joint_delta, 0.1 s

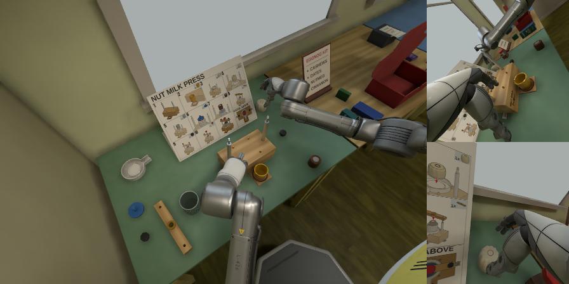R joints 33 18 -34 69 -9 -53 82, 799 -198 85, 33 19 -92, 84 -50 20, 80, tips 11 3 134, 26 99 135, 7 99 135, -11 43 71. L joints 0 24 -25 129 30 -67 -18, 496 141 122, 26 -8 -96, -57 79 -21, 104, tips 9 9 133, 25 -111 135, 6 -112 135, -11 -43 71. Torso joints 887. Base. Camera 238 307 789, 53 -20 -83, -46 -89 -7

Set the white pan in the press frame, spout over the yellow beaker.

R500499499496499504501499t500500500i500501500r500500500 L488482540495447493552500t500500500i500499500m500500500r500500500 B500500500
